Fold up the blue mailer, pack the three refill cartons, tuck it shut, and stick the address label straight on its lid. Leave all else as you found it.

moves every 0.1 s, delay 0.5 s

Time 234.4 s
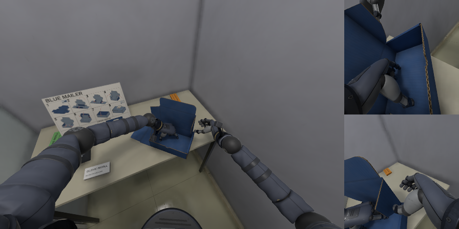C547 R537639362429557541550500587054t515512624i521580625m504580625r487580621l472585609e602619253 L495672363501600504401501488067t517510622i515401625m506456574r490460566l479461560e419592311

R520484505505483480500
R519485505505483480500
R516488504504486484500
R511492503503490489500
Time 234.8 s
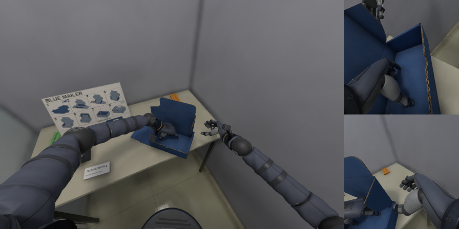C547 R546637358431563537543493590051t515514624i521580625m504580625r487580621l472582609e612610251 L495671363501600504401501488067t517510622i515401625m506456574r490460566l479461560e419592311

R506496502501495494500
hold
hold
hold
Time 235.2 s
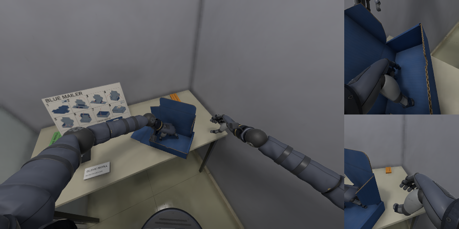C547 R555631359445579527515477596051t515514624i521580625m504580625r487580621l472582609e625591257 L495671363501600504401501488067t517510622i515401625m506456574r490460566l479461560e419592311

hold
hold
hold
hold
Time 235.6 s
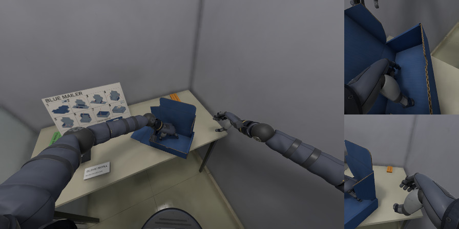C547 R559629359451584524503474597051t515514624i521580625m504580625r487580621l472582609e628584259 L495671363501600504401501488067t517510622i515401625m506456574r490460566l479461560e419592311

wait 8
L498505499
L498501498
L498496495498499502500e496491504
L499492491496498502500t498502501
L501491485494497503500t497503501i500499500
L501493480492497503500t497503500i500489498
L501497480492497503500i500487497
L501501484493497502500
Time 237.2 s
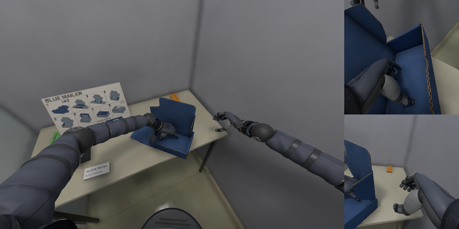C547 R559629359451584524503474597051t515514624i521580625m504580625r487580621l472582609e628585258 L495671362500600503401501488063t519509622i515405626m506456574r490460566l479461560e418592311

L500506490
L499509494
L499508497
L500505498
